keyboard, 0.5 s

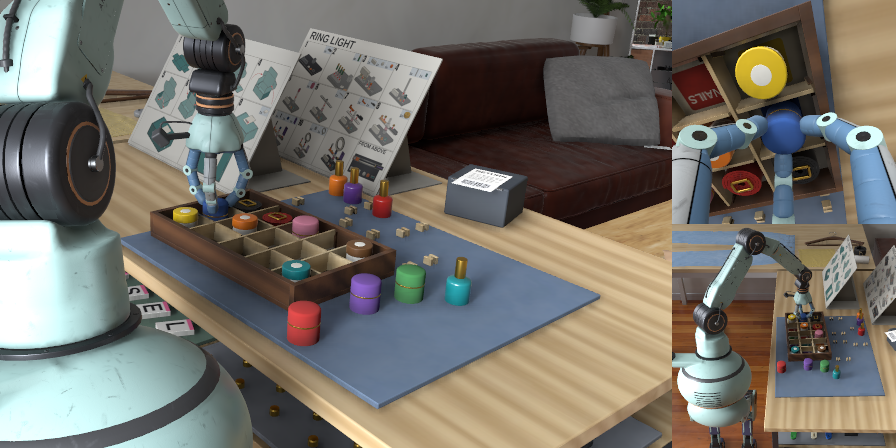R -170 453 1258, 1 100 2, 3 -2 100, 34, tips 0 -25 146, 22 12 146, -22 12 146. Base. Camera 518, 2 36 93, 100 -6 0

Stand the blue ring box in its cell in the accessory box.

> f2 z9 thumb 0 -11 3 index 14 7 4 middle -14 8 4
